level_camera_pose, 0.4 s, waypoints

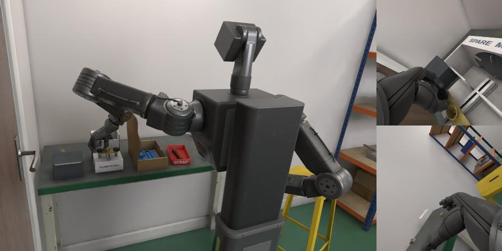R 327 564 1216, -64 -5 76, 77 -4 64, 81, tips 13 -10 103, 18 89 104, 3 90 105, -11 90 102, -24 88 86. L -356 552 1127, -1 100 1, 95 0 31, 27, tips 13 -19 104, 20 -59 106, 6 -59 105, -9 -34 55, -18 -33 50. Base. Camera 653, 3 34 94, 100 -8 0
R582641554436495576577496564081t500500500i500500500m500500500r500500500l500500500 L411638532499600501595500531027t500500500i500500500m500500500r500500500l500500500 B500500500

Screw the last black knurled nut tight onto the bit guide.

L411638532500600500595500531018t499495500i500506500m500505500r500500499
